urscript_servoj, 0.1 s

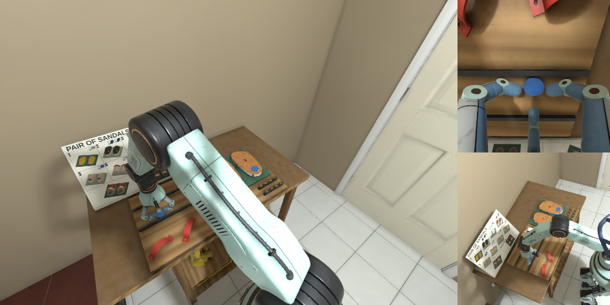R joints 3 42 93 1 38 -45, 523 -31 38, -1 0 -100, 76 66 -1, 44, tips 0 -30 133, 26 14 132, -26 15 133. Torso joints 278. Base. Camera 23 143 737, 46 -61 -65, -80 -60 0
servoj([0.0566, 0.7282, 1.6164, 0.0103, 0.6712, -0.7792])
rq_move(177)
set_thumb([0.000, -0.030, 0.133])
set_index([0.026, 0.014, 0.132])
set_middle([-0.026, 0.015, 0.133])
set_torso([0.278])
set_base([0.000, 0.000, 0.0000])

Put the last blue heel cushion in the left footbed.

servoj([0.0563, 0.7545, 1.6143, 0.0106, 0.6451, -0.7797])
set_index([0.025, 0.014, 0.132])
set_base([0.000, 0.000, -0.0001])
